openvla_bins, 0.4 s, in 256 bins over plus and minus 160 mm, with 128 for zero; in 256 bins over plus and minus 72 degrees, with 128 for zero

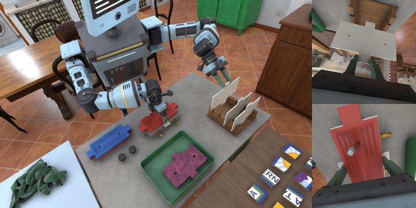R 18 66 961, 15 67 73, 60 52 -60, 100. L 346 -104 842, 56 83 1, 79 -53 30, 35. Base. Camera 810, -14 -66 -73

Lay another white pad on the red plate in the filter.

128 128 129 128 128 128 254 79 127 142 153 163 131 58 128 128 128
